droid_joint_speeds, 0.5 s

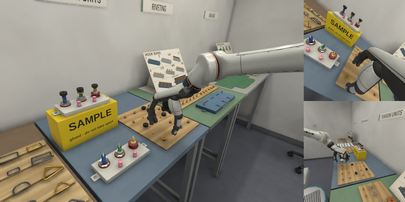R joints 24 -8 116 -2 41 -23, 552 -176 73, 1 1 -100, 96 -29 0, 84, tips 21 17 177, 33 122 178, 9 122 178, -14 57 94, -30 55 84. Torso joints 334. Camera 369 363 441, 37 -83 -42, -90 -43 5

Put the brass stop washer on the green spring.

[0.03, 0.01, 0.06, 0.06, -0.07, -0.04, 0.65, 0.000, 0.024, 0.000, 0.000, -0.036, 0.000, 0.000, -0.038, 0.000, 0.000, 0.000, 0.000, 0.000, 0.000, 0.000, 0.000]
